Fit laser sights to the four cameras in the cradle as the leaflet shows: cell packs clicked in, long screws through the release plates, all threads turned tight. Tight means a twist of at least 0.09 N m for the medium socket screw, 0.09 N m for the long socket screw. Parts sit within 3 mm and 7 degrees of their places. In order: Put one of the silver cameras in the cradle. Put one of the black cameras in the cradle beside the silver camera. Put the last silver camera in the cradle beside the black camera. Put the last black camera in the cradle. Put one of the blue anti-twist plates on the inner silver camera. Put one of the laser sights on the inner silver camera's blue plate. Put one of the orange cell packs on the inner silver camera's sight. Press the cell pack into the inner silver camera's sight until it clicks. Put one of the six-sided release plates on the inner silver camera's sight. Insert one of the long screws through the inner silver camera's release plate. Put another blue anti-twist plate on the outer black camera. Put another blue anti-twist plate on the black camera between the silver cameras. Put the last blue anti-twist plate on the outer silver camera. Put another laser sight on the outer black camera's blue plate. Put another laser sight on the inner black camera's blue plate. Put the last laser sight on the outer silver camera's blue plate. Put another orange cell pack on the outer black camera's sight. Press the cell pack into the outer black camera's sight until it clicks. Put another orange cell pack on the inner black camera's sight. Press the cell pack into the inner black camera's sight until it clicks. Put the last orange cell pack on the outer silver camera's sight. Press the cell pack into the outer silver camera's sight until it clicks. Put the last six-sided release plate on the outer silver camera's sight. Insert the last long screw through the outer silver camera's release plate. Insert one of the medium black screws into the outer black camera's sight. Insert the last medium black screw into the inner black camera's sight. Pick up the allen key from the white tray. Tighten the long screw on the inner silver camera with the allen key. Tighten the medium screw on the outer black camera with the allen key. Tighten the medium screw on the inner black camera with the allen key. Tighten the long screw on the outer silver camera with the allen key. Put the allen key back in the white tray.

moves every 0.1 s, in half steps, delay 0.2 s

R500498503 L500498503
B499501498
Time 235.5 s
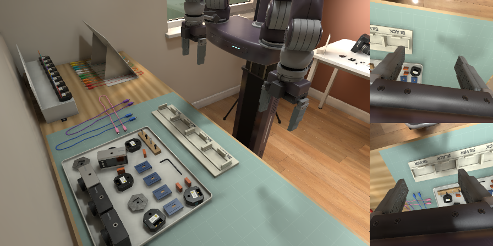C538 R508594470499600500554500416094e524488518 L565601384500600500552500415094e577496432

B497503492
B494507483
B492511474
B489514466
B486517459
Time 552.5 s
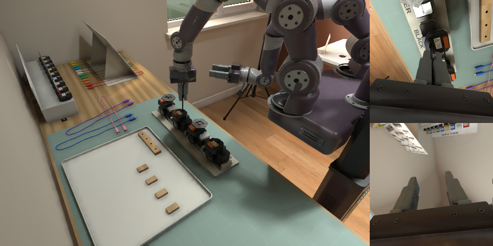C538 R529618493405500530470501405050e595549473 L499626449500600499403500477008e539517426

L502498498502386500500
Re502500500 L502498500502386500500e494496501
L502498500500386500500
L504498500500386500500
L504498500500386500500
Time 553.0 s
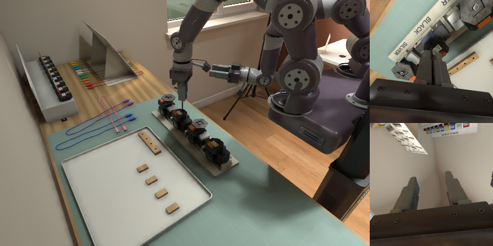C538 R529617493405500530470501405050e595549473 L499626449501600500477500403008e538516426

L502496498500386500500
L502496498500384500500
L502498500500386500500
L502498500500386500500
L502498500500386502500
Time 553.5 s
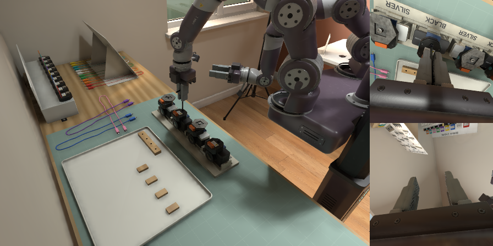C538 R529618493405500530470501405050e595549473 L499626449501600500576500435008e538516426

L504498498500384502500
L504498498500392500500
L502496498500436500500
L502496500500478500500
hold
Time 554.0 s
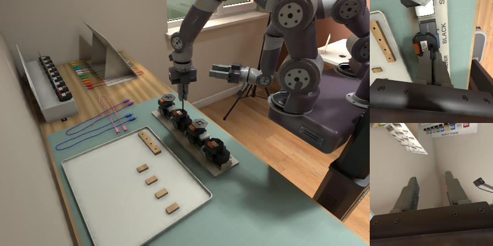C538 R529618493405500530470500405050e595549473 L499626449500600500595500532008e538516426

hold
L504502500500500502500
L504506502
L502508500
L502508500
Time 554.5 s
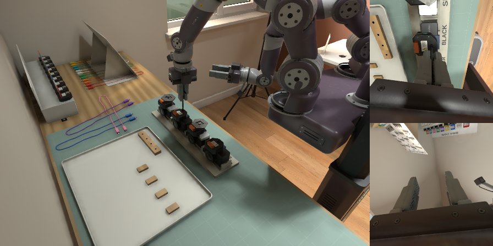C538 R529618493405500530470500405050e595549473 L499627449500600500593500536008e538516426

L502506500
hold
hold
hold
L502500498500526500500
L504498498500558500500
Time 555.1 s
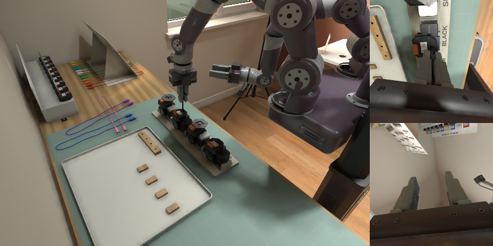C538 R529618493405500530470501405050e595549473 L499628450499600500593501535008e537517427

L504498498500584500500
L504498498500604500500
L504498498500610500500
L504498498500612500500
L502498498500612500500
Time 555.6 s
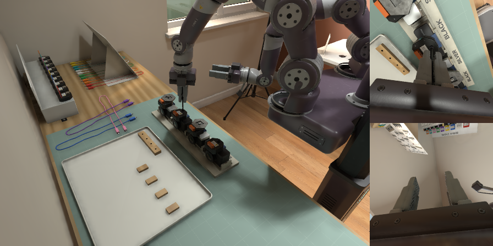C538 R529618493405500530470500405050e595549473 L499628449500600500599500486008e537517426

L502498498500612500500
L502498498500614500500
L502498498500614500500
L502498500500612500500
L502498500500612502500
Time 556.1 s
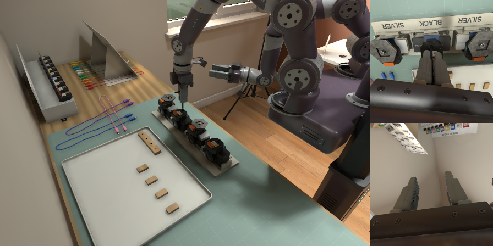C538 R529618493405500530470500405050e595549473 L499628449501600501523501403008e537517426

L502498500500614502500
L504498498500614500500
L504498498500614500500
L502498498500612500500
L502498500500614502500
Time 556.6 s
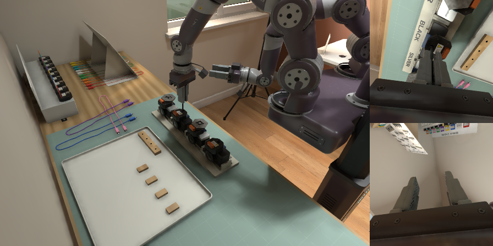C538 R529618493405500530470500405050e595549473 L499628449501600500424501435008e537518426

L502498500500614502500
L504498498500612502500
L504498498500614500500
L502498500500614500500
L502498500500612500500
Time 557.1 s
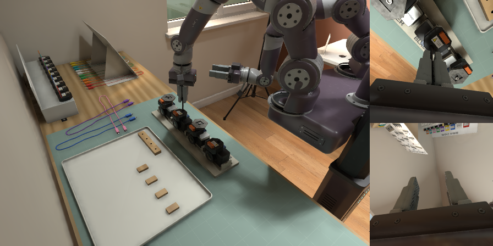C538 R529618493405500530470500405050e595549473 L499628449500600500407500537008e537517426

L502498500500612502500
L502498498500612502500
L502498498500592500500
L504496498500568500500
L504490500500536500500
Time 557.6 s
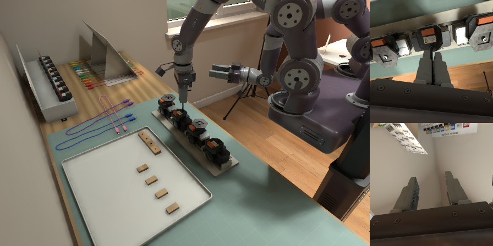C538 R529618493405500530470500405050e595549473 L499628449500600499489501599008e537517426

L502484500500502500500
L502486500500452500500
L504494498500408500500
L502498498500390500500
L502498500500386500500
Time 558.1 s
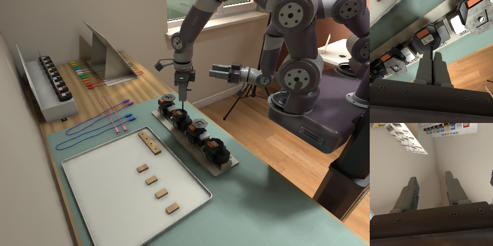C538 R529618493405500530470500405050e595549473 L499626449500600500505500600008e538516426

L504498500500386500500
L504498498500386500500
L502498498500386500500
L502498500500386500500
L504498500500384500500
